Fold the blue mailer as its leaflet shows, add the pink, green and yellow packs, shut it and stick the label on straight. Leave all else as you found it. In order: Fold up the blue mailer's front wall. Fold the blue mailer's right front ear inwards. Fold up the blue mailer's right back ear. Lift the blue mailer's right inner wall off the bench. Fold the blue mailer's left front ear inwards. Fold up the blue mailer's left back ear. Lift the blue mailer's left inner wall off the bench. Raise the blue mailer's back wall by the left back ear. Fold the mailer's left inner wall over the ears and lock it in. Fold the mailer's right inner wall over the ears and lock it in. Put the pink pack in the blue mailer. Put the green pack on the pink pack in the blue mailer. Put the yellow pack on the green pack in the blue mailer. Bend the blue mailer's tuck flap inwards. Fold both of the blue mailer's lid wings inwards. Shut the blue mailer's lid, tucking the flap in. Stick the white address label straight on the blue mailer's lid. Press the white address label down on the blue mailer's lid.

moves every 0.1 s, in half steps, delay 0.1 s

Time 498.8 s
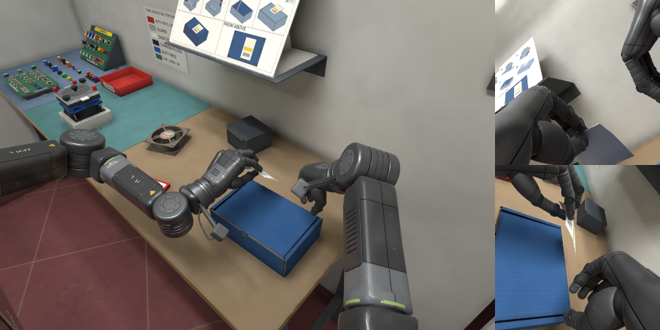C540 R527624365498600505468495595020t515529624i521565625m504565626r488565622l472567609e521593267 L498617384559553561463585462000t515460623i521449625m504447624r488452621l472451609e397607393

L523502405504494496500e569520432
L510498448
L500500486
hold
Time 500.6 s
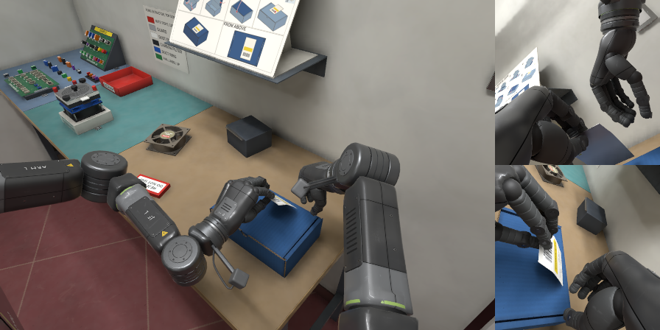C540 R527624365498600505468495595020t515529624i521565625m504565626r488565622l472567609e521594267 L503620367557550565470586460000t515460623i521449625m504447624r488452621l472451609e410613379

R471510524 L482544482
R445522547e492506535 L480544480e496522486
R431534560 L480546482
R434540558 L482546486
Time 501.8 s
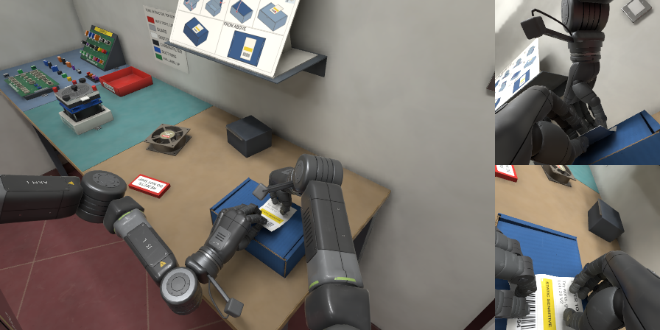C540 R512638378498600505468494595020t515529624i521564625m504565626r488565622l472567609e517600277 L499635362556550566472587458000t515461624i521449625m504448624r488451621l472451609e408622374

Lt500502500i500497500m500497500r500497500l500497500
Lt500506500i500493500m500495500r500493500l499495500
Lt500507500i500492500m500494501r500490501l500490500
Lt501507501l500492500
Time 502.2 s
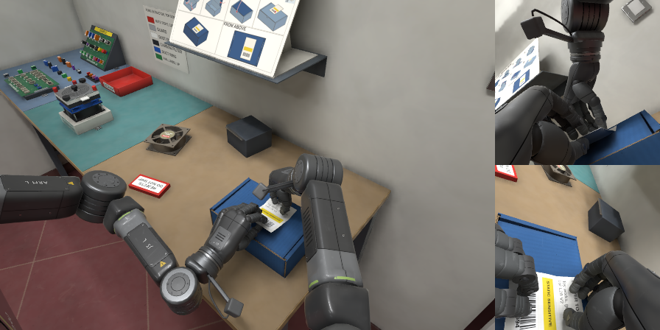C540 R512638378498600505468495595020t515529624i521564625m504565626r488565622l472567609e517600278 L499635362556550566472586458004t515464624i521446625m504444624r488447621l472447609e408622374

Lt501506501l500493500
Lm500498501r500498500l501496500
hold
hold
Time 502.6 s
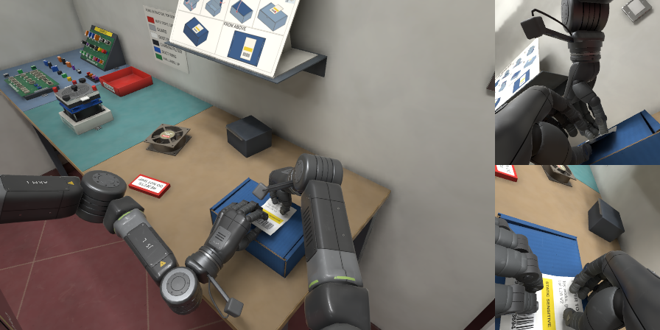C540 R512638378498600505468495595020t515529624i521564625m504565626r488565622l472567609e517600278 L499635362556550566472586458017t515472625i521439625m504440625r488439622l472437609e407622374

Lt501500500
Lt501499500
Lt501498500
L491498493
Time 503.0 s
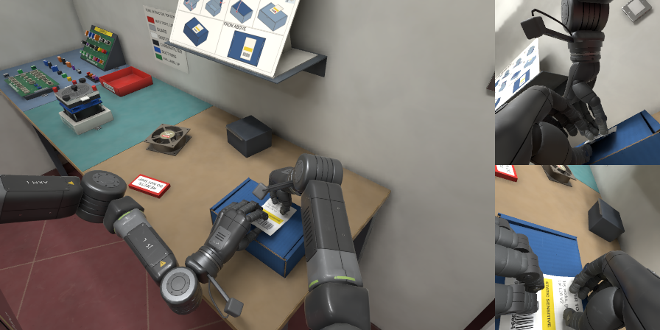C540 R512638378498600505468495595020t515529624i521564625m504565626r488565622l472567609e517600278 L499635362556550566472586458018t515472625i521439625m504439625r488438621l473436609e407622374

L482498482t501498499e489524489
L470496469t500498499e482538482
L463494462e477544476
R498502496t495500501 L449482474e462544488
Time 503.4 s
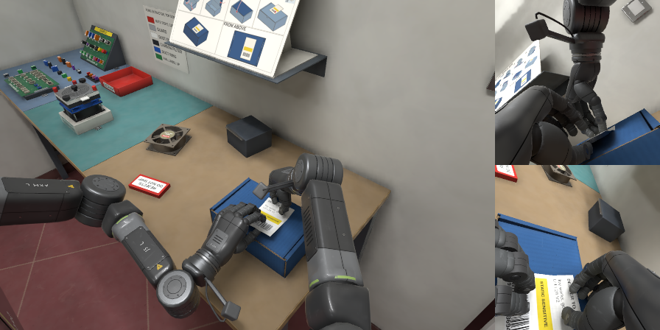C540 R512638379498600505468495595020t518530624i521564625m504565626r488565622l472567609e517600278 L497635360556550566472586458016t517470624i521439625m504439625r488438621l473436609e406626373

R498486496 L426470509t499499500e430548508
R486476484t496498501 L406458541498500500500t499506500i500492500m500493500r500492500l500492500e407538535
R461478458t498498500 L398454558498502502500t499512500i500486500m500487500r500489500l500488500
R452498449t501499500 L403460570495508509500t500516500i500483500m500483500r500483500l499483500
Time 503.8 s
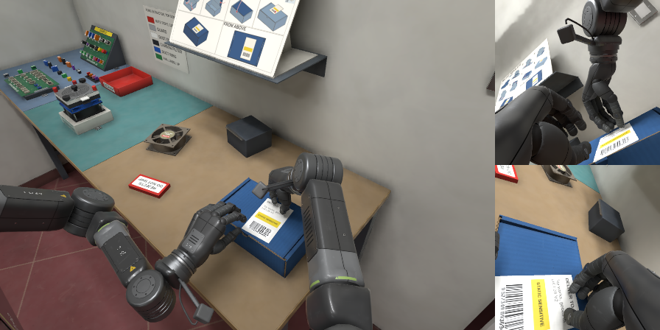C540 R511637377498600505468495595020t514530625i521564625m504565626r488565622l472567609e517599277 L485630360556551565472586457017t515469624i521438625m504437625r488437621l473435609e394634374

R468524466t502500499 L415470582491514513500l500489500e389460587
R491532489 L423476596490518517500l500493500e376440593
R498520500 L425480603488520520500e365424586
R498502500 L425482603488520521500l500499500e354414573
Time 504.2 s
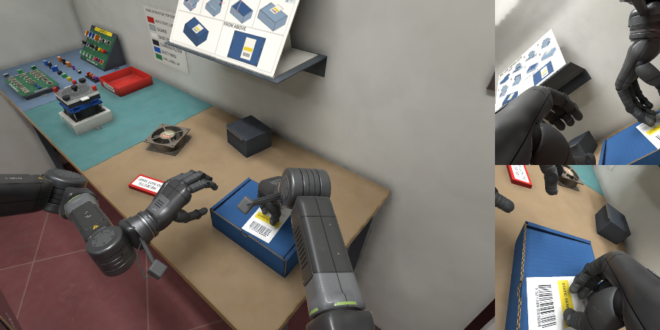C540 R505638371499600506468494595020t515529624i521564625m504565626r488565622l472567609e519601269 L467624374557558558462581456048t515485624i521421625m504421625r488421621l472419609e373628389

R498484500 L427482603486520520500e350400558
R484476486 L441484581490516515500
R461476460 L465488544
R456500449
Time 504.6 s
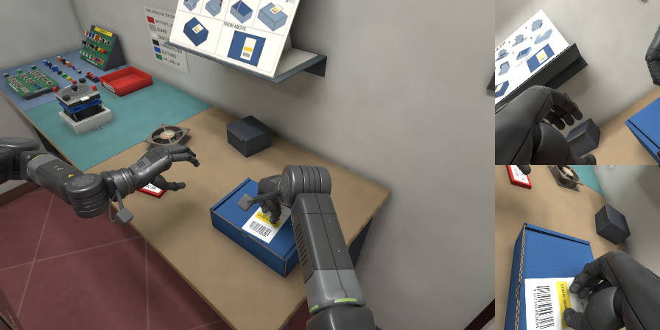C540 R505637371498600505468495595020t515529624i521564625m504565626r488565622l472567609e519600269 L455622391556569547447573456050t515486624i521421625m504421625r488420621l472418609e345611401

R472524463e502506468 L500498496500500500500
R492532487
hold
R500498500
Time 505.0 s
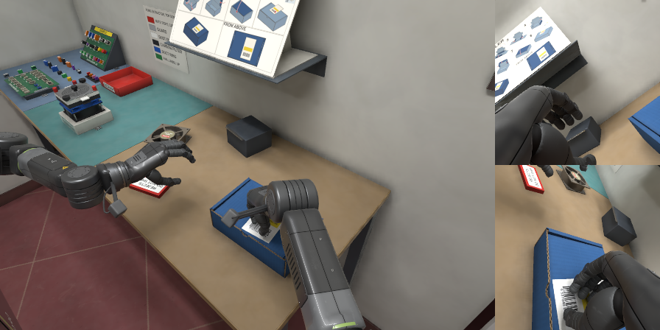C540 R499639363498600506468494595020t515529624i521564625m504565626r488565622l472567609e520601263 L453621394556570544445571456050t515486624i521421625m504421625r488420621l472418609e343609401

R498480500
R505450495500502500500t499493501i500506500m500506500r500506500l500507500
R516418482504504500500t499488501i500512500m500512500r500511500l500512500
R536414460506508501500t500486500i500514500m500514500r500512500l500513500
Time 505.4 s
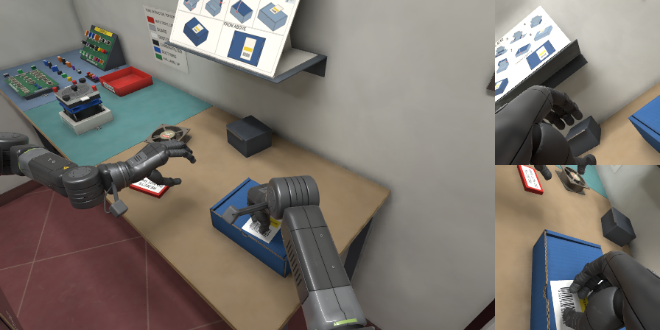C540 R499635364498600505468495595022t515528624i521565625m504566626r488566622l472568609e520599263 L453621394555571544445571456050t515486624i521421625m504421625r488420621l472418609e343609401

R557434437510510503500r500510500l500509500
R573456421512514503500
R581468414512516503500
R581468414513516505500
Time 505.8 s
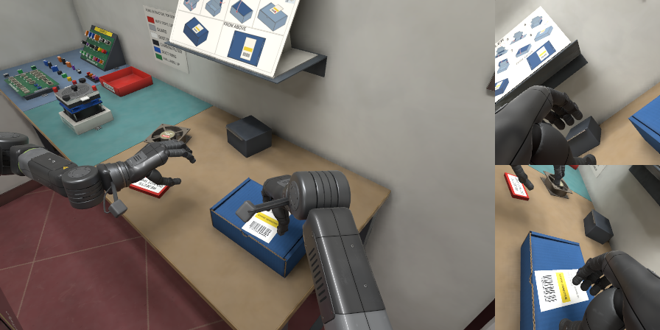C540 R509622354498599511475489596049t515515624i521579625m504579626r488579622l472581610e522595250 L453621394556570544445571456050t515486624i521421625m504421625r488420621l472418609e343609401

R581468414513514505500e486474399
R562472430510512503500
R534484462
R507494489502502500500
